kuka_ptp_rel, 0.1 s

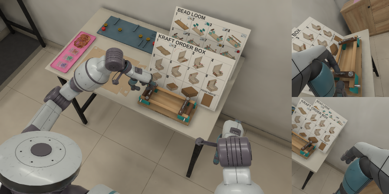R joints 77 102 -5 120 -80 82 -151, 545 -480 1126, 0 2 -100, 100 0 0, 119, tips 21 -14 152, 30 130 154, 6 130 155. L joints 98 23 -39 106 66 -94 2, 740 -24 920, 0 0 -100, -51 86 0, 13, tips 24 -35 134, 26 -81 135, 9 -54 93. Torso joints 250. Base. Camera 99 -442 2068, 45 28 -85, 47 -88 -5

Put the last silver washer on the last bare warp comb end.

R: PTP_REL {A1 0.33, A2 0.01, A3 -0.36, A4 -0.03, A5 0.02, A6 -0.03, A7 -0.08}
L: PTP_REL {A1 -0.45, A2 1.94, A3 0.93, A4 0.81, A5 -1.77, A6 -0.46, A7 3.17}
